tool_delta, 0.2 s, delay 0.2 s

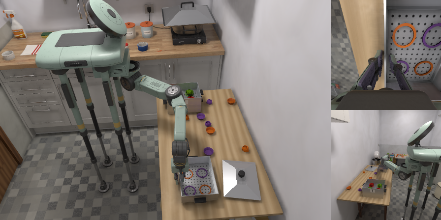R 25 1148 750, 0 100 0, 100 0 6, 18. Base. Camera 1311, -3 66 75, 100 4 0

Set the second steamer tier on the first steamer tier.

R500500500500500500482 B500500500
